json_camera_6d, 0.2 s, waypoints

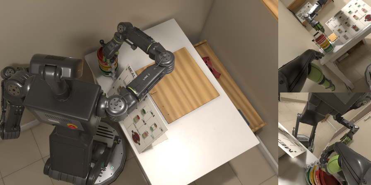R -151 -180 1618, -4 39 92, -79 56 -27, 18, tips 14 29 124, 24 62 125, 6 63 125, -9 41 57, -21 41 52. L -518 -86 1652, 31 25 92, -87 45 18, 96, tips 15 12 123, 21 -106 124, 4 -106 125, -13 -107 122, -28 -104 102. Base. Camera 1650, 4 -39 -92
{"right": {"position": [-0.151, -0.180, 1.618], "rotation": [0.617, 0.733, -0.288, -0.786, 0.556, -0.270], "gripper": 0.018, "thumb": [0.014, 0.029, 0.124], "index": [0.024, 0.062, 0.125], "middle": [0.006, 0.063, 0.125], "ring": [-0.009, 0.041, 0.057], "little": [-0.021, 0.041, 0.052]}, "left": {"position": [-0.518, -0.086, 1.652], "rotation": [0.370, 0.858, -0.357, -0.874, 0.452, 0.179], "gripper": 0.096, "thumb": [0.015, 0.012, 0.123], "index": [0.021, -0.106, 0.124], "middle": [0.004, -0.106, 0.125], "ring": [-0.013, -0.107, 0.122], "little": [-0.028, -0.104, 0.102]}, "base": [0.000, 0.000, 0.000]}

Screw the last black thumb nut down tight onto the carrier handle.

{"right": {"position": [-0.150, -0.179, 1.618], "rotation": [0.269, 0.889, -0.370, -0.962, 0.233, -0.140], "gripper": 0.004, "thumb": [0.018, 0.042, 0.121], "index": [0.022, 0.054, 0.123], "middle": [0.006, 0.056, 0.123], "ring": [-0.010, 0.042, 0.056], "little": [-0.021, 0.042, 0.051]}, "left": {"position": [-0.518, -0.085, 1.652], "rotation": [0.370, 0.857, -0.358, -0.874, 0.452, 0.178], "gripper": 0.096, "thumb": [0.015, 0.012, 0.123], "index": [0.021, -0.106, 0.124], "middle": [0.004, -0.106, 0.125], "ring": [-0.013, -0.107, 0.122], "little": [-0.028, -0.104, 0.102]}, "base": [0.000, 0.000, 0.000]}
